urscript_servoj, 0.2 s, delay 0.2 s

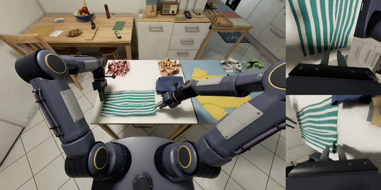R joints 6 21 2 126 28 40 -32, 348 -102 862, -3 62 -78, 10 -78 -62, 26. L joints 2 42 -4 85 -17 89 -84, 406 263 859, -59 -1 -81, -81 0 59, 25. Torso joints 440. Base. Head 0 56. Camera 44 0 1441, 56 0 -83, 0 -100 0
servoj([0.1079, 0.3600, 0.0411, 2.1927, 0.4867, 0.6976, -0.5633]) # right
rq_move(194) # right
servoj([0.0419, 0.7266, -0.0721, 1.4753, -0.2932, 1.5598, -1.4639]) # left
rq_move(198) # left
set_torso([0.440])
set_base([0.000, 0.000, 0.0000])
set_head([-0.0013, 0.9790])

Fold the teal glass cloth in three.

servoj([0.0239, 0.3772, 0.0510, 2.0990, 0.3009, 0.7703, -0.5986]) # right
rq_move(187) # right
servoj([0.0471, 0.6585, -0.0576, 1.5155, -0.2864, 1.4603, -1.4660]) # left
rq_move(189) # left
set_base([0.000, 0.000, -0.0004])
